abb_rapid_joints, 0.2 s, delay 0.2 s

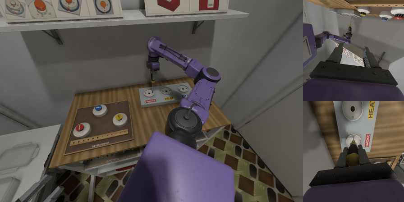R joints 91 102 100 93 -44 -127 -11, 355 -616 213, 0 0 -100, -73 68 0, 30. L joints 81 73 74 122 15 -47 -103, 396 81 193, 0 -100 -6, 100 0 -1, 60. Torso joints 803. Base. Head -62 49. Camera 86 -69 646, 30 -58 -76, -89 -46 0
T_ROB_R: MoveAbsJ [91.3,102.4,100.4,93.3,-44.2,-127.1,-11.1], vmax, fine, tool0;
T_ROB_R: g_MoveTo 29.9;
T_ROB_L: MoveAbsJ [81.1,73.3,74.0,121.7,14.9,-47.4,-103.4], vmax, fine, tool0;
T_ROB_L: g_MoveTo 60.4;
Set_torso [803.4];
Set_base [0.0,0.0,0.0];
Set_head [-62.5,49.1];

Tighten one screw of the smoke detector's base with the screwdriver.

T_ROB_R: MoveAbsJ [97.3,101.4,95.8,92.4,-44.3,-129.2,-68.7], vmax, fine, tool0;
T_ROB_R: g_MoveTo 20.5;
T_ROB_L: MoveAbsJ [81.7,73.4,73.5,121.8,15.1,-47.4,-103.4], vmax, fine, tool0;
Set_torso [802.6];
